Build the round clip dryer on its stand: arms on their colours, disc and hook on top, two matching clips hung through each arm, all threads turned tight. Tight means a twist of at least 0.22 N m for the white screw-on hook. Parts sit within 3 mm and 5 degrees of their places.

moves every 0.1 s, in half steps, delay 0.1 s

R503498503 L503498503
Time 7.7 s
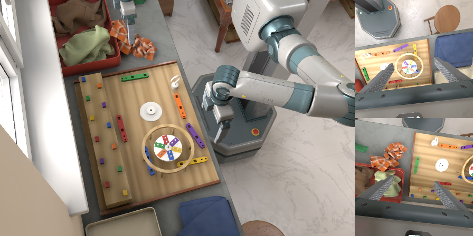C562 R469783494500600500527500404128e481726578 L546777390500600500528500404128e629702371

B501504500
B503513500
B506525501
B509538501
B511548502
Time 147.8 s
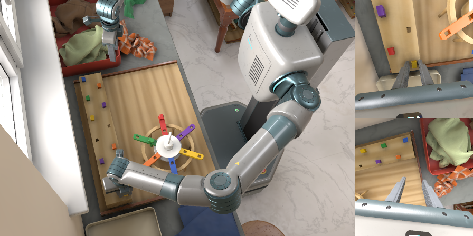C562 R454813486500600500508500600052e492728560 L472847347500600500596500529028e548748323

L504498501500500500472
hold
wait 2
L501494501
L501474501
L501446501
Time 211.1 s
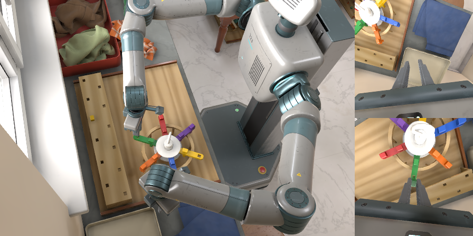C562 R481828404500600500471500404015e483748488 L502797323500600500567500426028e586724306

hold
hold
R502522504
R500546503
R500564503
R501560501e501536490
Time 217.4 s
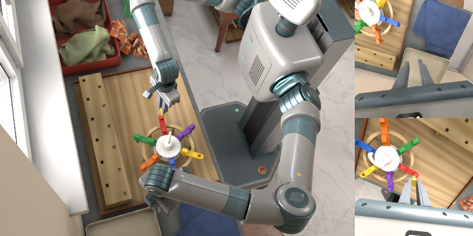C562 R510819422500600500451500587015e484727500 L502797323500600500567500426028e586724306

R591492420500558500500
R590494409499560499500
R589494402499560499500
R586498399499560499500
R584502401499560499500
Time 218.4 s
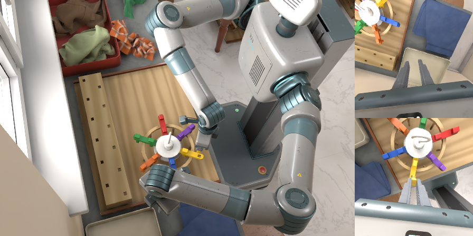C562 R543823385500600500527500596015e504725455 L502797323500600500567500426028e586724306

R504506498499504499500
hold
hold
R501498501
R501504501
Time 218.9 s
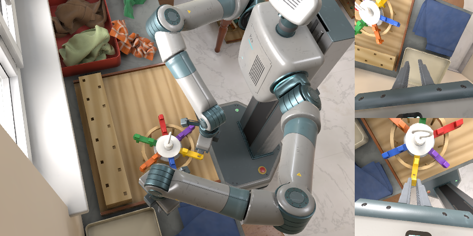C562 R544824385500600500529500596015e504726454 L502797323500600500567500426028e586724306

R502514504
R502522504
R502522504
R501516501
hold
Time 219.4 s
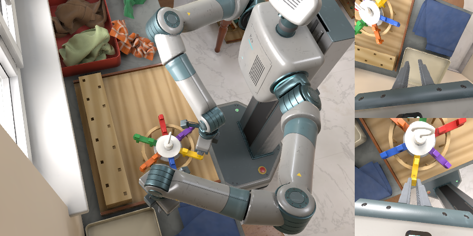C562 R544828385500600500529500596015e504728453 L502797323500600500567500426028e586724306

hold
hold
R503522503
R503546503
R503564503
R501560501
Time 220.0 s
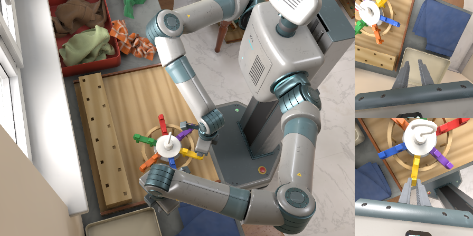C562 R544833385500600500529500596015e504732451 L502797323500600500567500426028e586724306

R501540501
hold
hold
hold
hold
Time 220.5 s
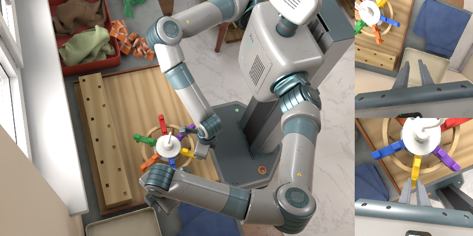C562 R544839385500600500529500596015e504735451 L502797323500600500567500426028e586724306

R501498501
hold
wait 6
R501498501500500500513
hold
hold
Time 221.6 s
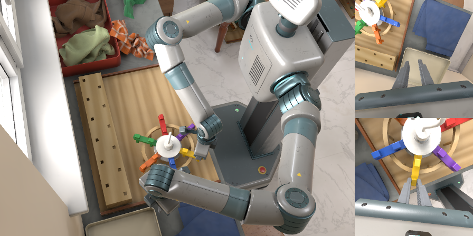C562 R544839385500600500529500596028e504735450 L502797323500600500567500426028e586724306

R502498504
R502494504
R500480503
R499462507499500501500
R497446524499498501500
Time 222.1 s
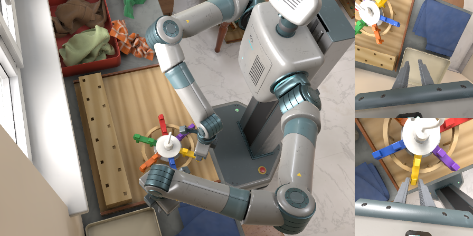C562 R544837385500600500529500596028e504733451 L502797323500600500567500426028e586724306

R494434548499494501500
R490422580500488500500
R484416604500484500532
R482414618501480499500
R482416624501480499500
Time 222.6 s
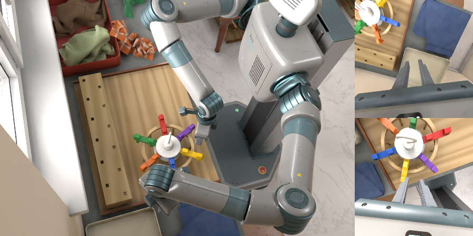C562 R541820402500600499521501598060e498720468 L502797323500600500567500426028e586724306

R482418627503480500500
R482422621501480501500
R487438601501484501500
R491454575503488500500
R495474544
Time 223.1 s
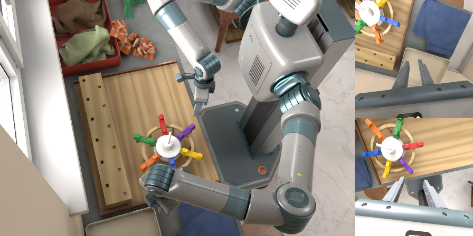C562 R538805425499600499507501600060e493710492 L502797323500600500567500426028e586724306

hold
hold
hold
hold
hold
hold
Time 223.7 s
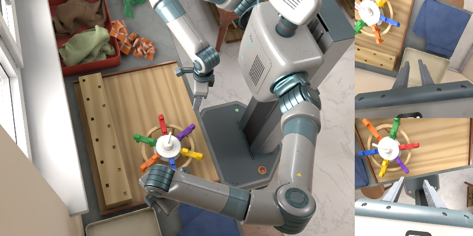C562 R537804427500600500506500600060e493709494 L502797323500600500567500426028e586724306

hold
hold
hold
hold
hold
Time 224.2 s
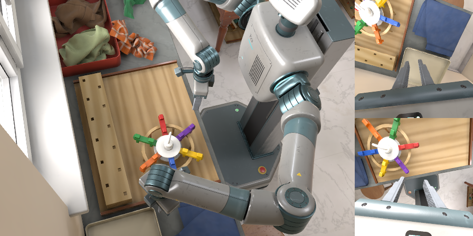C562 R537804427500600500506500600060e493709494 L502797323500600500567500426028e586724306

hold
hold
hold
hold
hold
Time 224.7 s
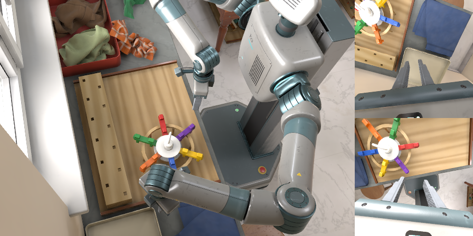C562 R537804427500600500506500600060e493709494 L502797323500600500567500426028e586724306

done
